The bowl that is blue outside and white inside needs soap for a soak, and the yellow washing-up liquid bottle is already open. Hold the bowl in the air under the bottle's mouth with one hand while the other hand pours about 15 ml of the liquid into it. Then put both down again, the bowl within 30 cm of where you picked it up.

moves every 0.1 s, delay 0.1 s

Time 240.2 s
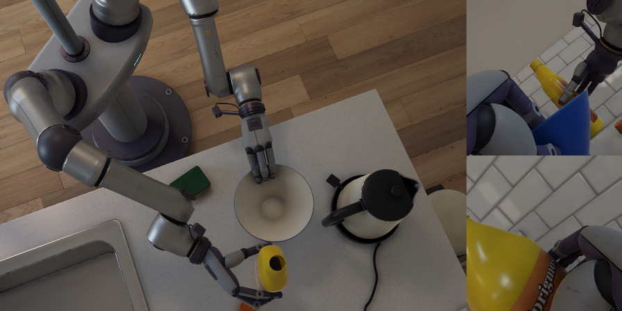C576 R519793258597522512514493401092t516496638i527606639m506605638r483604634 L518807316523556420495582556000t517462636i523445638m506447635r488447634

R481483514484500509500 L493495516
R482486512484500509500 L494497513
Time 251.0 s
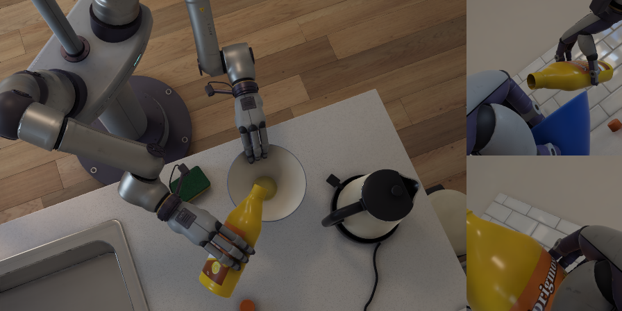C576 R500785270565562457547422459091t518496637i527604639m506603638r484603634 L514804327520560422491580559000t517462636i523444638m505446635r488447634

R498496499515501491500 L500500500
R498496499515501491500 L500500500500500500500
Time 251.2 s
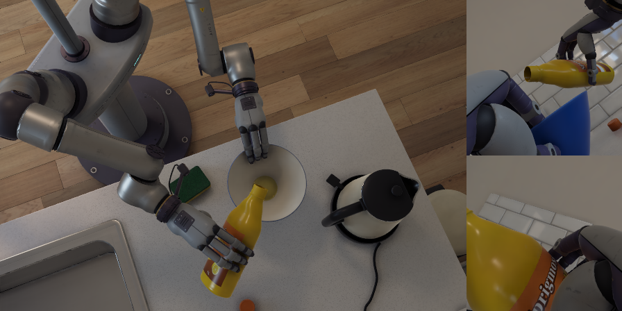C576 R500784270569562464542424450091t518496637i527604639m505603638r484603634 L514805327520560422491580559000t517462636i523444638m506446635r488447634

R500497498515501491500 L500500500t501470487m500504498r500506497
R501497497515501491500 L500500501
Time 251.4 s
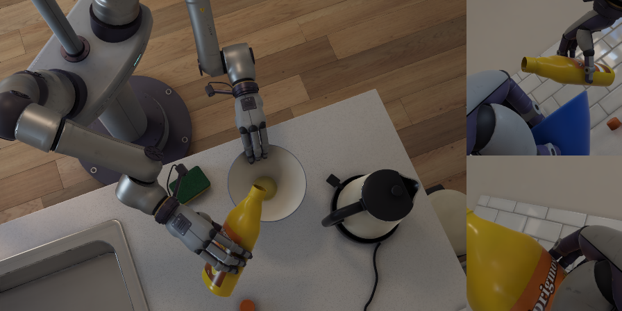C576 R499784270573561470536428441091t518496637i527604639m505603638r484603634 L514805327520561423490579560000t517462636i523444638m505446635r488447634

R502498496515501492500 L500500501
R503499495515500491500 L500500501
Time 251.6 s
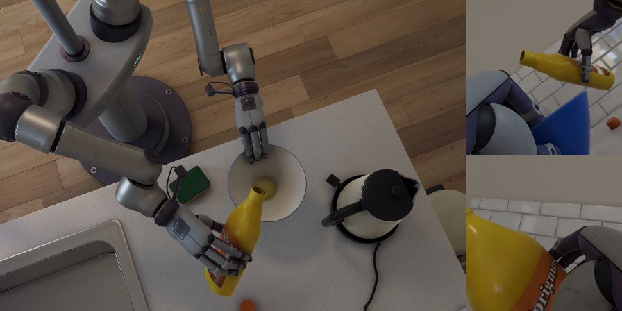C576 R500783270577559477531433433091t518496637i527604639m505603638r484603634 L514805327520561423490579560000t517462636i523444638m505447635r488447634

R504501494515500491500 L500500500
R506501493516500491500 L500501500499500500500
